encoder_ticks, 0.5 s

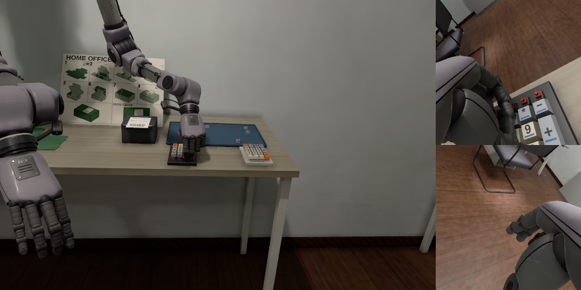R joints 22 -13 62 -16 -49 8, 611 -157 92, 0 0 -100, 100 0 0, 96, tips 15 -12 123, 26 105 124, 5 106 125, -16 106 122, -40 102 103. L joints -10 19 92 42 -51 -39, 399 336 22, 0 0 -100, -86 51 0, 0, tips 16 -39 107, 21 -49 108, 5 -43 74, -11 -40 66, -27 -38 60. Torso joints 613. Base. Camera 1139 -298 460, -64 67 -38, 70 71 6
2304,1905,2759,1863,1493,2135,96,15,-12,123,26,105,124,5,106,125,-16,106,122,-40,102,103,1940,2266,3094,2522,1465,1603,0,16,-39,107,21,-49,108,5,-43,74,-11,-40,66,-27,-38,60,613,0,0,2048

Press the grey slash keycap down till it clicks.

2303,1903,2761,1862,1491,2135,96,15,-12,123,26,105,124,5,106,125,-16,106,122,-40,102,103,1907,2313,3146,2489,1485,1741,16,16,-24,110,24,-71,110,5,-43,74,-11,-40,66,-27,-38,59,612,0,0,2048
